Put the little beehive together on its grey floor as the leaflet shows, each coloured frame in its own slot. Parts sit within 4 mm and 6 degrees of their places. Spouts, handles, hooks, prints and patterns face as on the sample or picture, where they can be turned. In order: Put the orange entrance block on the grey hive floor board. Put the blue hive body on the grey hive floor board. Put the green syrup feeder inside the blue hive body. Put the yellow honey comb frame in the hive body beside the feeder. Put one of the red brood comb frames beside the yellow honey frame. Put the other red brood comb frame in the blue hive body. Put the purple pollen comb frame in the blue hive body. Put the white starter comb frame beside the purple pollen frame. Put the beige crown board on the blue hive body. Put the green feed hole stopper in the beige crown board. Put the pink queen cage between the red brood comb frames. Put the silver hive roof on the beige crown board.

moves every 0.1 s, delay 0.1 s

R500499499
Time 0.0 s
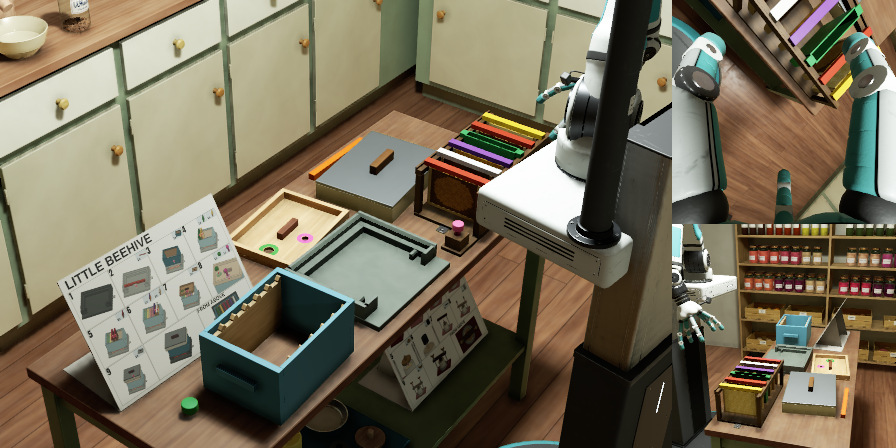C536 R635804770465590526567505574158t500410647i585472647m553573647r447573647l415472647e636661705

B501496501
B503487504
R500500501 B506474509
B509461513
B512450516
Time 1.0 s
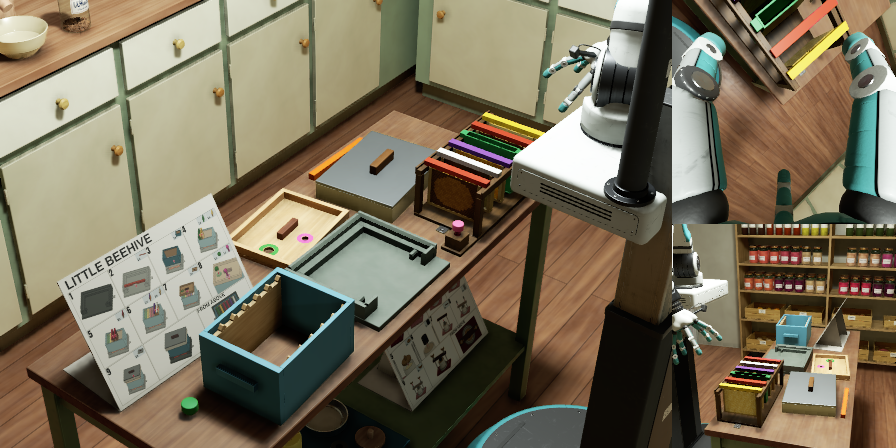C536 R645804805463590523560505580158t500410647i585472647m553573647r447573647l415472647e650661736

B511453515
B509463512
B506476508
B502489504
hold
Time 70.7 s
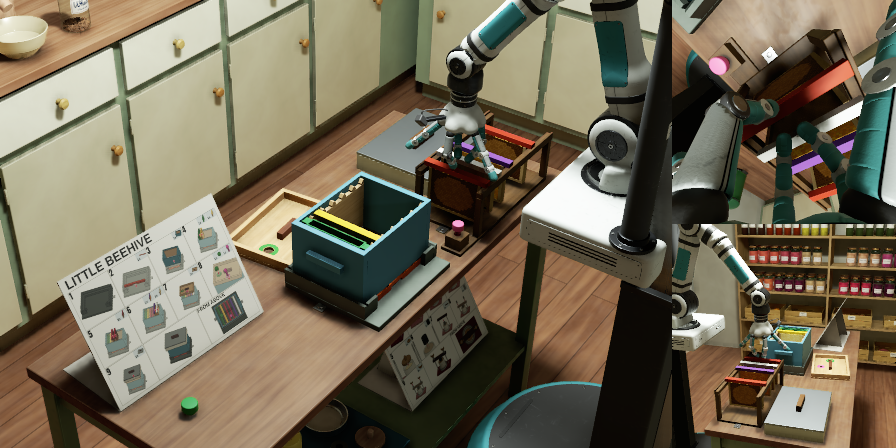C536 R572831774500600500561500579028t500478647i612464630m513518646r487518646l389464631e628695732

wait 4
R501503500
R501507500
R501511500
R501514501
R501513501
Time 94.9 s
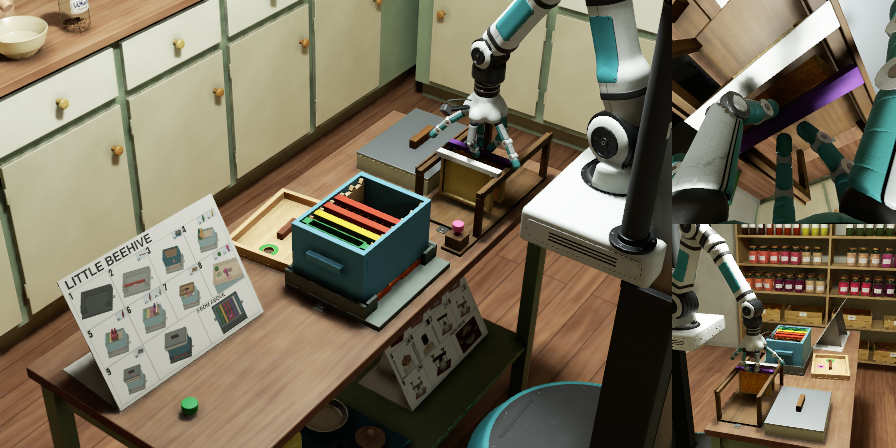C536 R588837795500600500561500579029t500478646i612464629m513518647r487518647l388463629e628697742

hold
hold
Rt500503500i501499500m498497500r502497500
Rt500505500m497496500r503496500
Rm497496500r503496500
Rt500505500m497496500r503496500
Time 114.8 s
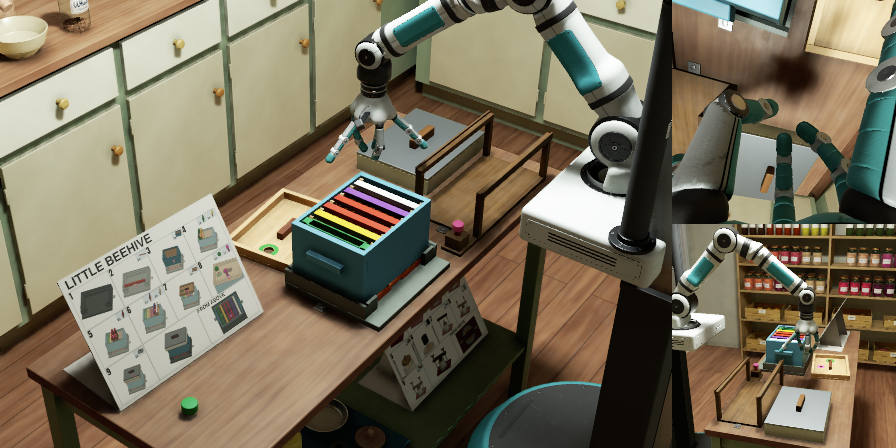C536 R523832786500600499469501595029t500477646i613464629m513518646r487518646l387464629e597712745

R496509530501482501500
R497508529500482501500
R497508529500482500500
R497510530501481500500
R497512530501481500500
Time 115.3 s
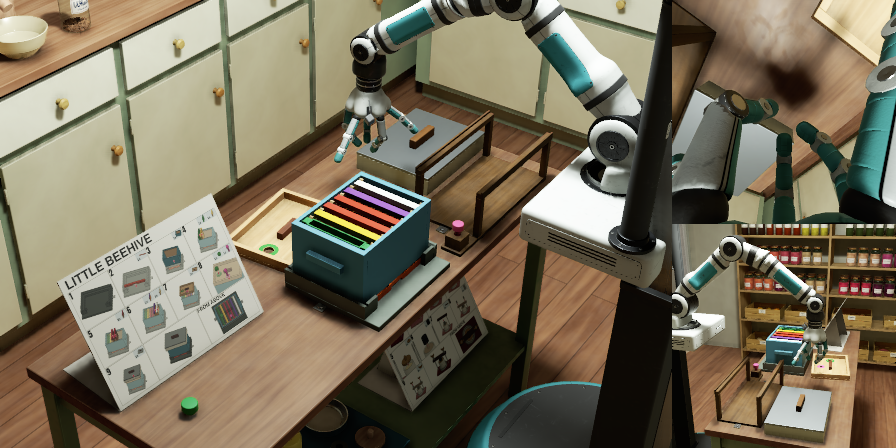C536 R521837802500600499439501579029t500477646i613464629m513518646r487518646l387464629e593720754

R497514529500482500500
R497519527500483500500
R497524524501485501500
R499524518501489501500
R500519509501494500500
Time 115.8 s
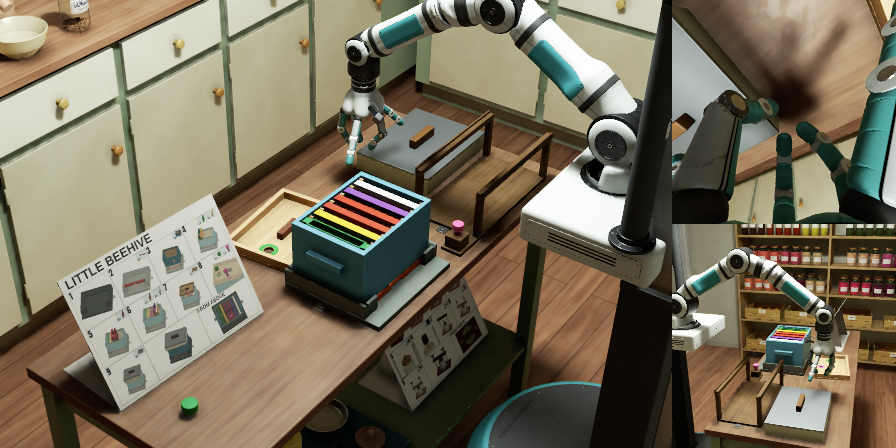C536 R518847817500600500417501556029t500477646i613464629m513518646r487518646l387464629e588732763

R501511503
hold
hold
hold
hold
hold
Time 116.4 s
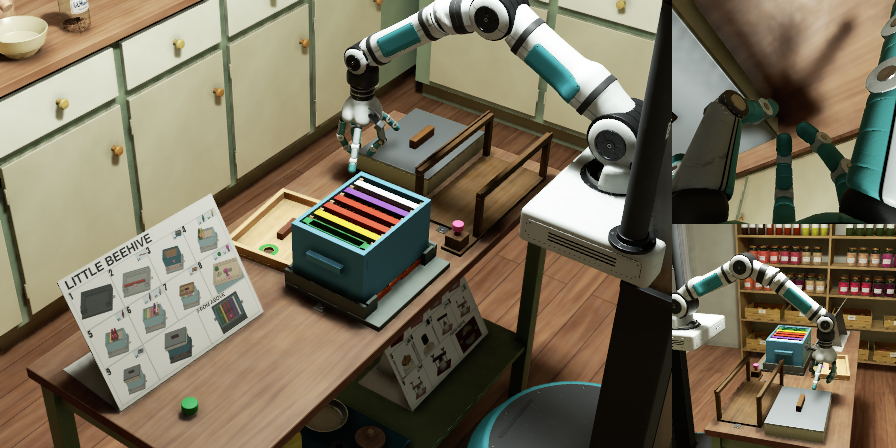C536 R518852819501600500414500551029t500477646i613464629m513518646r487518646l387464629e586736765

B500506500
B500517500
B500529500
R499499497500500500500 B500540500
B500550500
B500558499
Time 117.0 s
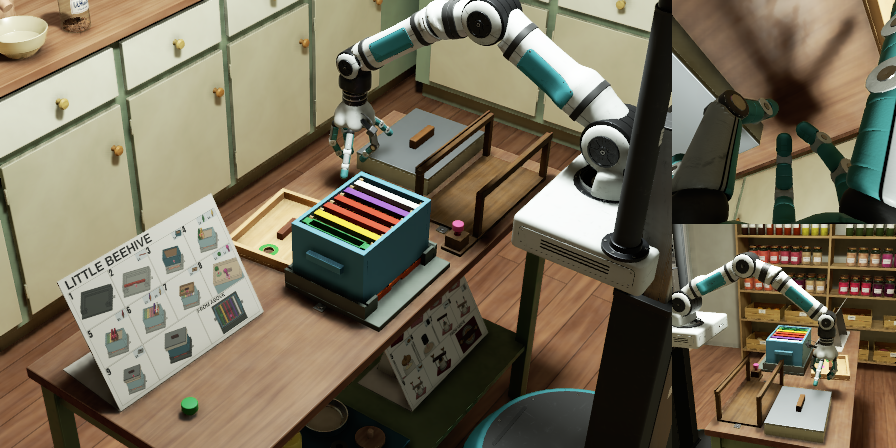C536 R512852811500600500414500551029t500477646i613464629m513518646r487518646l387464629e580736757

B500563499
B499565500
B499566500
B500565500
B500562500
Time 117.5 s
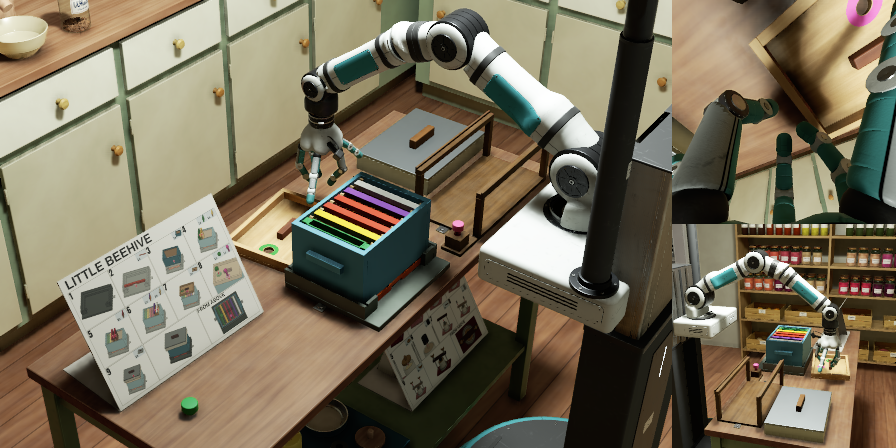C536 R492852785500600500414500551029t500477646i613464629m513518646r487518646l387464629e560736730

B500555500
B500547499
B500538500
B499527500
B500515500
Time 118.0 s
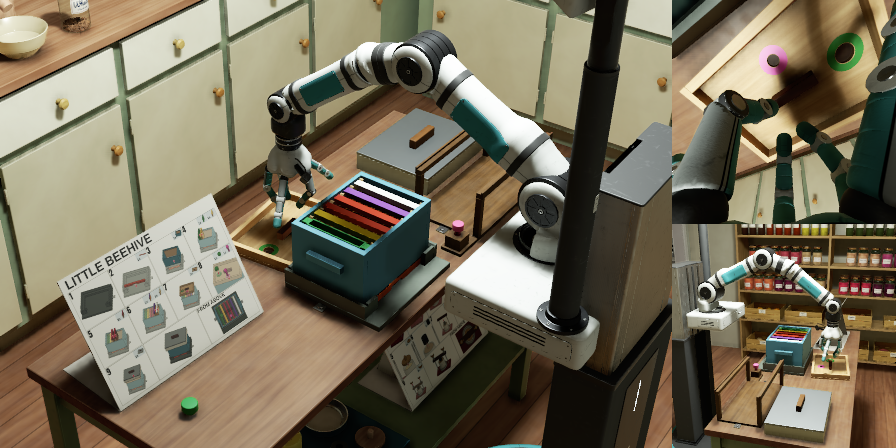C536 R475852763501600500414500551029t500477646i613464629m513518646r487518646l387464629e543736708

hold
hold
hold
hold
hold
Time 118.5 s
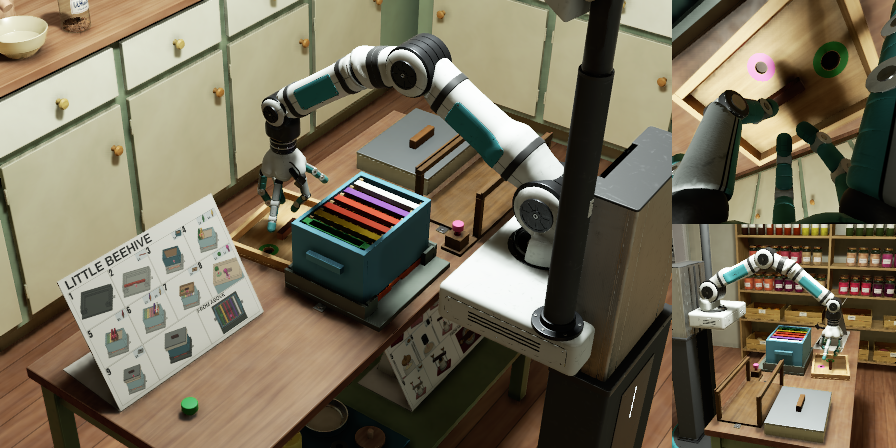C536 R473852760500600500414500551029t500477646i613464629m513518646r487518646l387464629e541736706

hold
hold
hold
R502504501
R502510501
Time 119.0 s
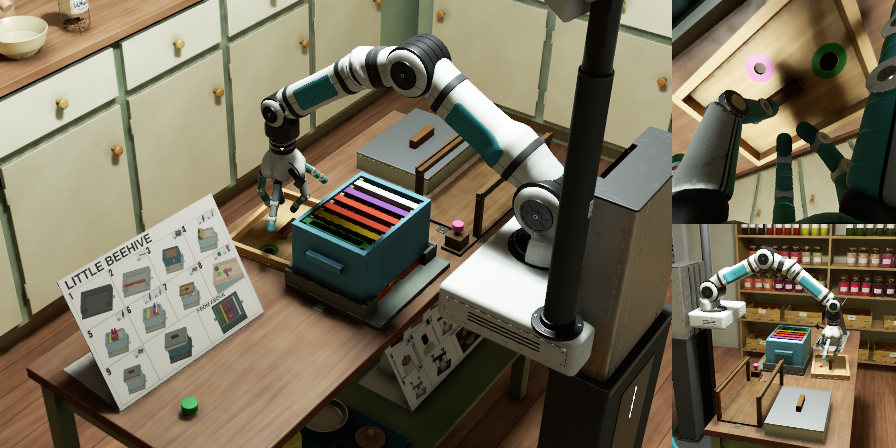C536 R473852760500600500414500551029t500477646i613464629m513518646r487518646l387464629e541736705

R503518502
R503523503
R503524502
R502521501
R502517500
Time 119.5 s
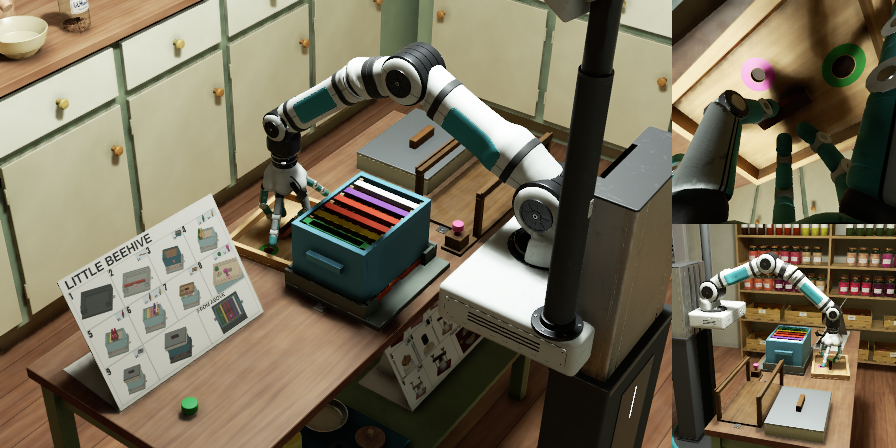C536 R473863761501600500414500551029t500477646i613464629m513518646r487518646l387464629e539742708

R502512500
R501505500
R501501500
hold
R501499500
Rt500508501i504498496m496495500r504495500l500500499
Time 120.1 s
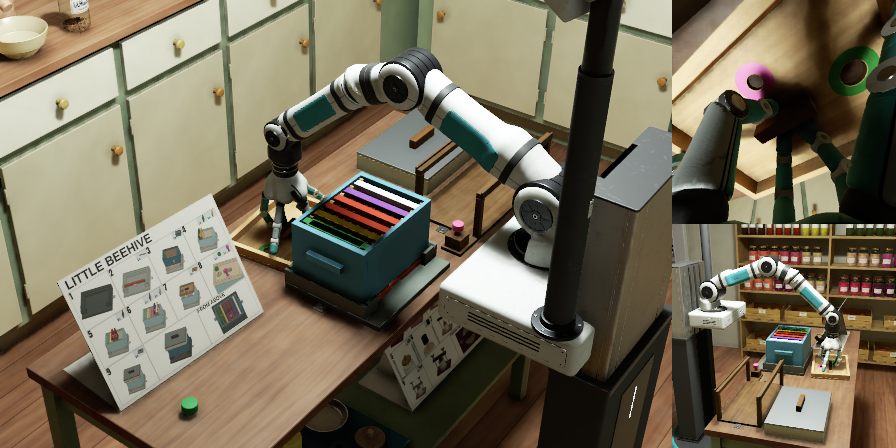C536 R474868761500600500414500551029t500477646i613464629m513518646r487518646l387464629e538745709

Rt500510500
Rt500510500m496495500r504494500l501500500
Rt500514496i503499496m495493498r505493498
Rt500514496m496492498r505492497
Rt500514496i503499496m496491497r505490496
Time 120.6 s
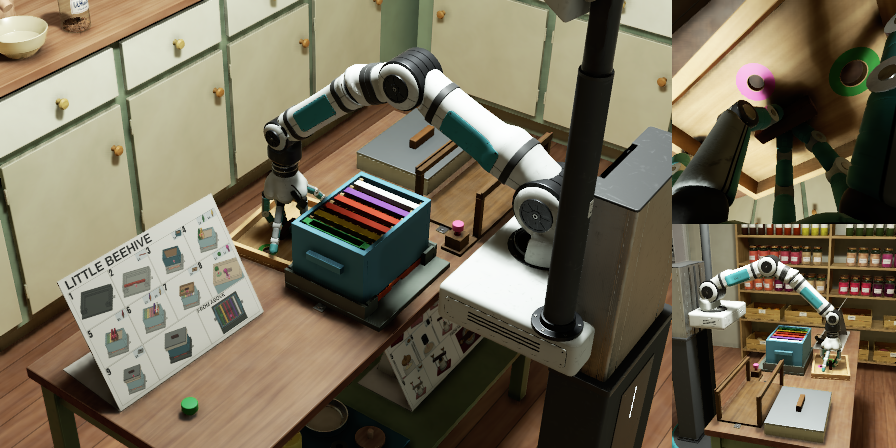C536 R474868761500600500414500551016t500486648i616462626m509514647r491514647l389464629e538745709

Rt500516493i504499495m496490496r505490495
Rt500517492
hold
Rm497489495r504489495
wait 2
R501494500
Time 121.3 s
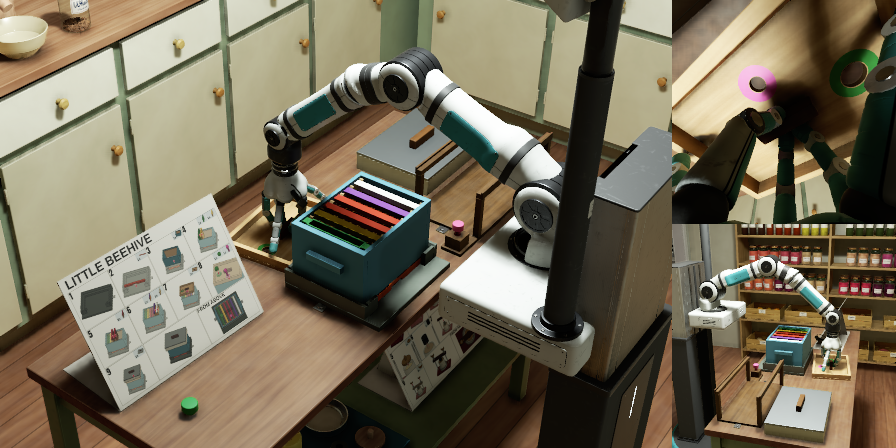C536 R473867761500600500414500551015t500489649i615463627m508515649r492515649l389464630e538745709

R502487500
R501474500
R501464500
R502456499
R503453498
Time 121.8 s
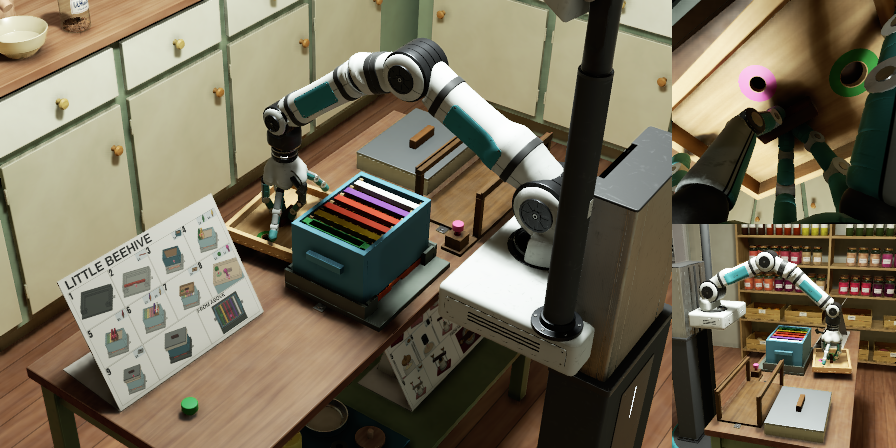C536 R474856761500600500414500551015t500488649i615463627m508515649r492515649l389464630e540739707

R503450498
R504451497
R505451497500501500500
R507451495
R511452491500501500500
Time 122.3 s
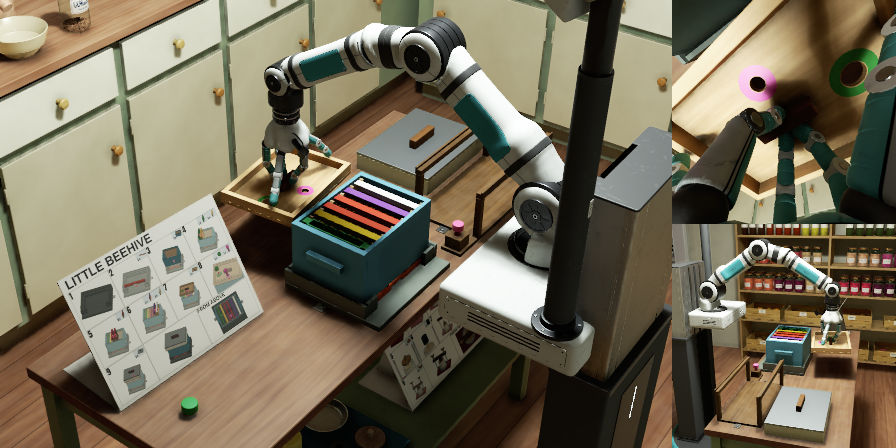C536 R475831759500600501415500552015t500488649i615463627m508515649r492515649l389464630e546726701

R517456486500501500500
R527469478500502500500
R536483471500503500500
R540491467500503500500
R541493466501503501500
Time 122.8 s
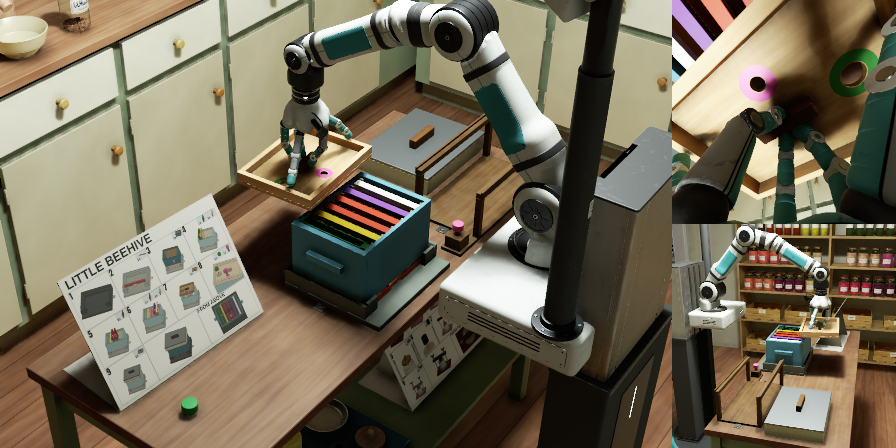C536 R488815748500600501417499555015t500488649i615463627m508515649r492515649l389464630e559710691

R541493466500503501500
R541493467500503500500
R540495467500503500500
R539498468500503500500
R532509474500502500500
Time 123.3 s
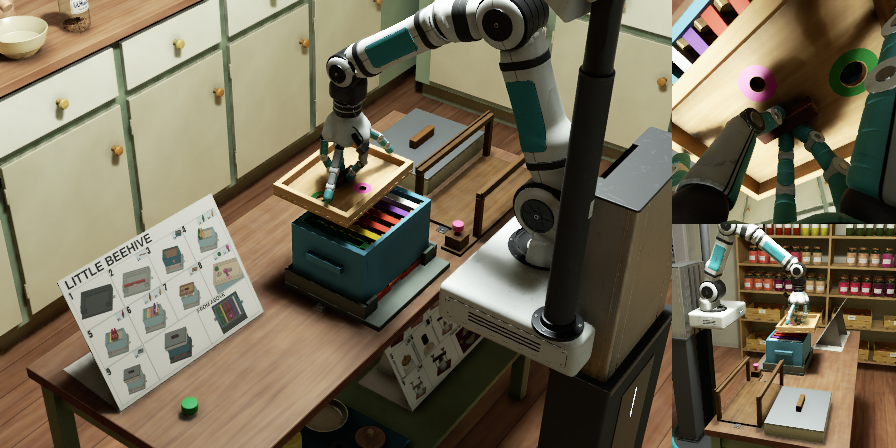C536 R509812730498600502420497560015t500488649i615463627m508515649r492515649l389464630e577697676

R522519483500501500500
R511520491
R504514497
R502507500
hold
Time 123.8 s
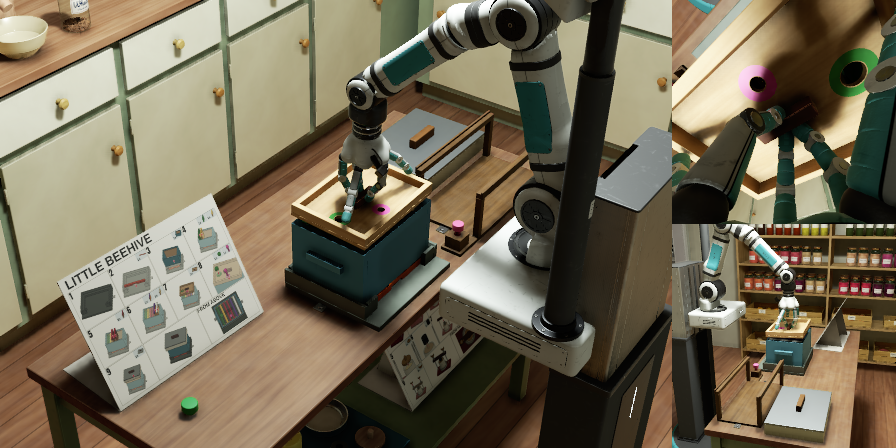C536 R516821723498600503421497561015t500488649i615463627m508515649r492515649l389464630e582695672

hold
hold
R501500500499501500500
R501502500499501499500
R501505501498501498500
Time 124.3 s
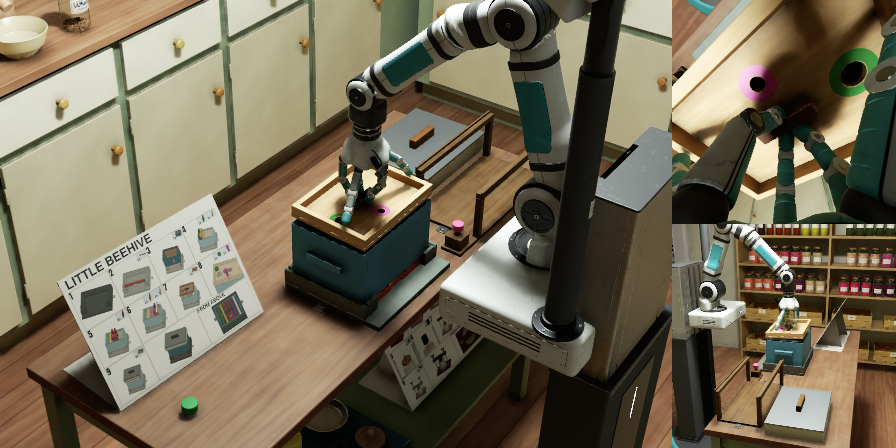C536 R516821723499600502421498561015t500488649i615463627m508515649r492515649l389464630e581695673

R501507502497501497500
R501507501
R501506500
hold
hold
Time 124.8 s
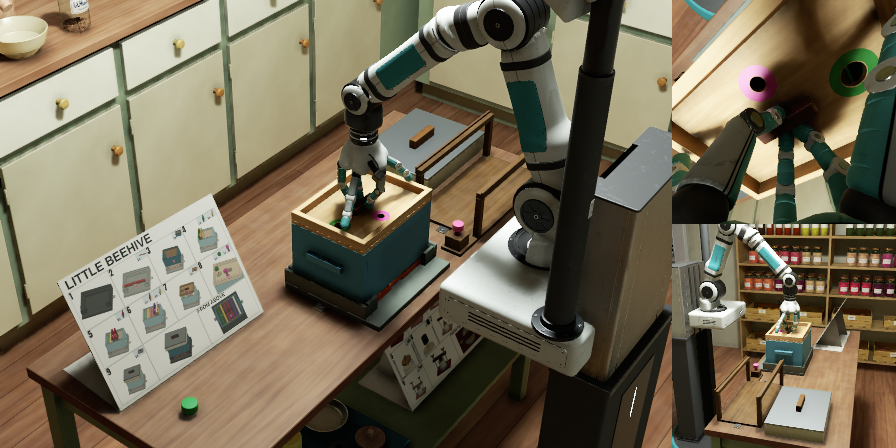C536 R516825724502600499422502562015t500489649i615463627m508515649r492515649l389464630e577697676

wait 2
Rt500508496i502499498m498494497r502494497
Rt500500501i501500500m500499500r500499500
Rt500499500m500501500r500501500
Rm501501500r499501500
Rt500500499i498500502
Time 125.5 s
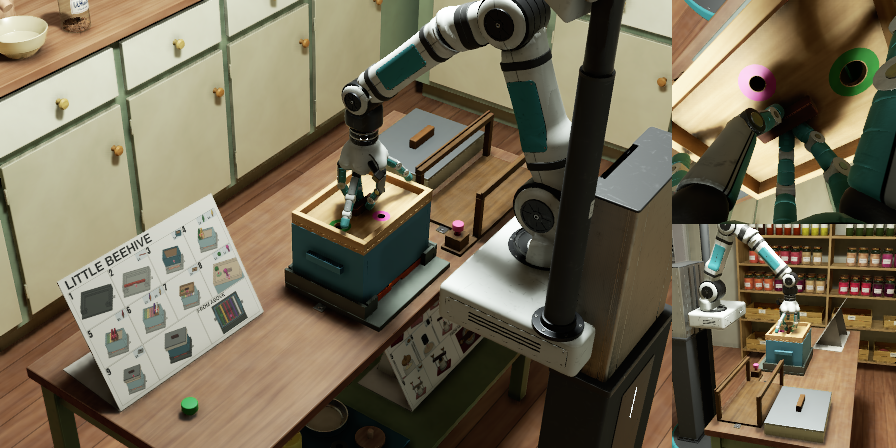C536 R516825724502600499422502562018t500486650i615463627m509516649r492517649l389464630e577697676

Rt500499499m501501500r499501500
Rt500496498m503503499r497503499
Rt500488499i500500501m505504499r495504499l499500500
Rt500490498m506505498r494505498
Rt500491499i499501501m506506499r493506499l500500501
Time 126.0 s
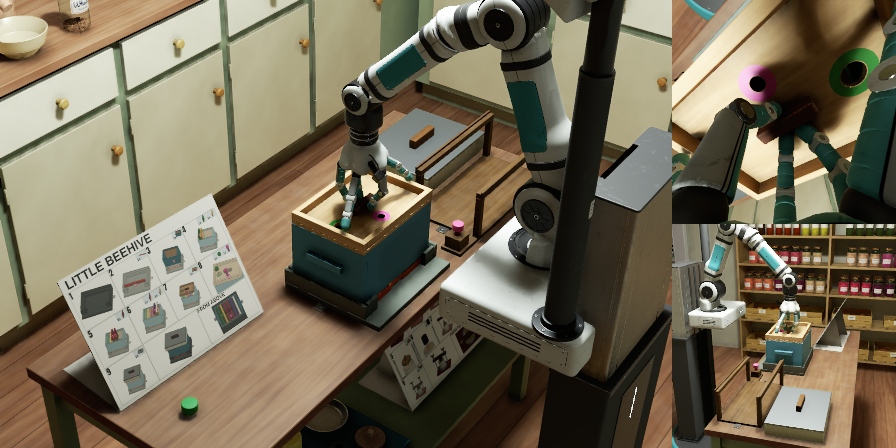C536 R516825724502600499422502562028t500479648i614463628m512519648r489519648l388464629e577697676

Rt500494498m505506499r494505499l499500500
Rt500496499m503503500r496503500
Ri502499498m501500500r499500500
hold
R501496500m499498500
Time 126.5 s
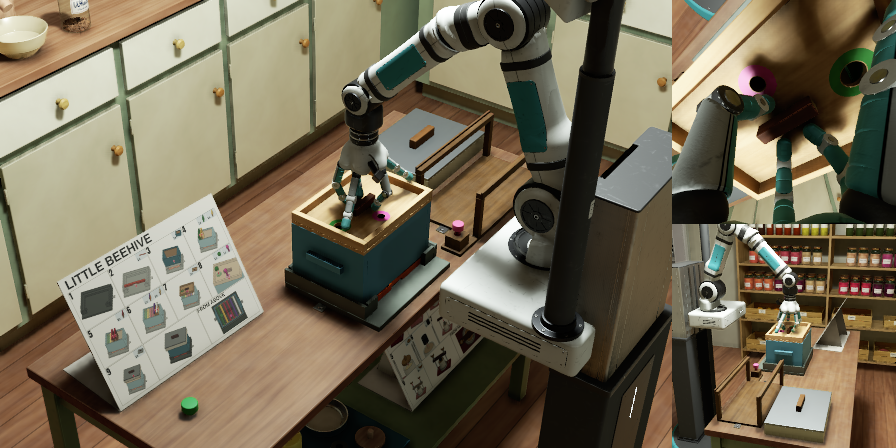C536 R516825724502600499422502562043t500471646i611464631m517524647r483524647l387464629e577697676

R502491500i501500499r501499500
R501481498
R498469495500500502500
R492464488501501504500i501499498
R485466478501501507500i502499498
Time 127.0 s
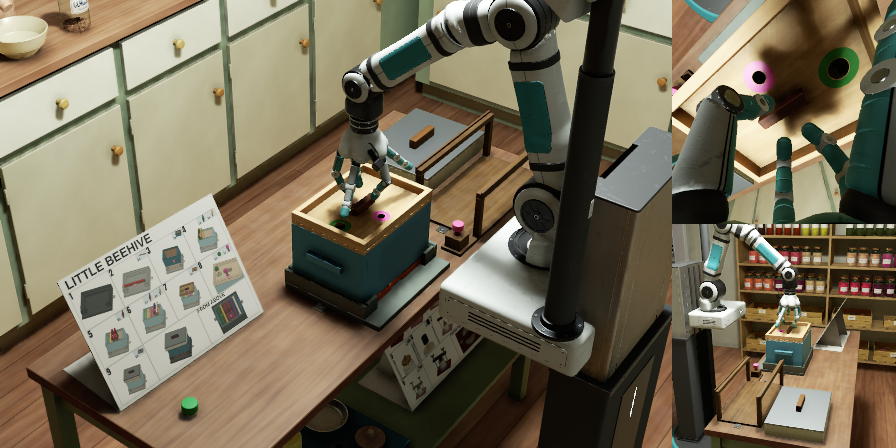C536 R515815722500600499422500562041t500471646i611464631m516523647r483523647l387464629e581695673

R478473469501502510500i503499497
R473482463501502513500i502499498
R471490460500502514500i502500498
R470496458500502515500
R469500458501502514500
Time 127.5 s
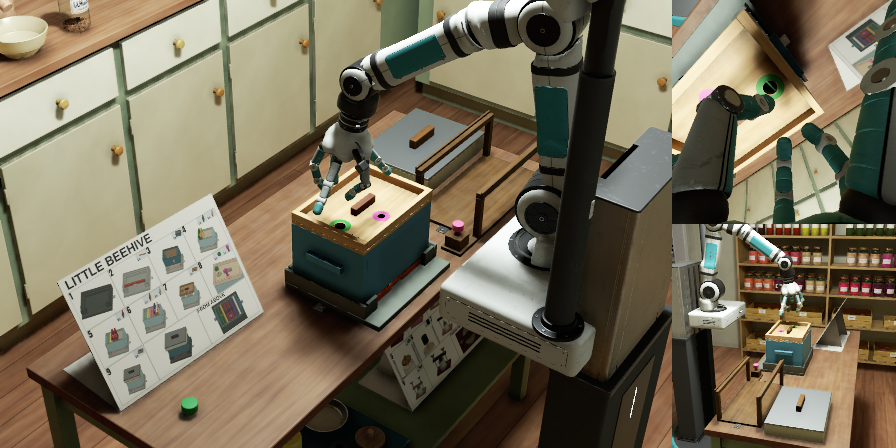C536 R501805704479598502426483565041t500471646i611464631m516523647r484523647l387464629e591692663

R469503458501501514500i503499497
R468504457500501513500
R468505457499502510500
R468504458499502507500
R467504458499502505500i502499498
